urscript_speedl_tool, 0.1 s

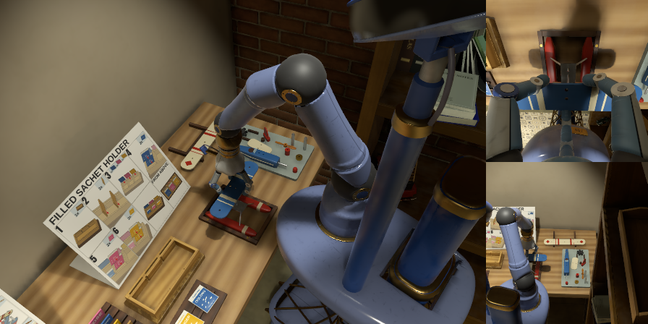R -79 929 751, -3 100 -2, 86 4 52, 67, tips 0 -39 146, 33 17 146, -42 23 147. Base. Camera 1075, -3 74 67, 100 5 0

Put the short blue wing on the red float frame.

speedl(in_tool([-0.003, 0.002, 0.009, 0.00, 0.00, 0.00]), a=5)
rq_move(161)
set_thumb([0.000, 0.000, 0.000])
set_index([-0.015, -0.006, 0.000])
set_middle([0.010, -0.009, -0.001])
set_base([0.000, 0.000, 0.00])
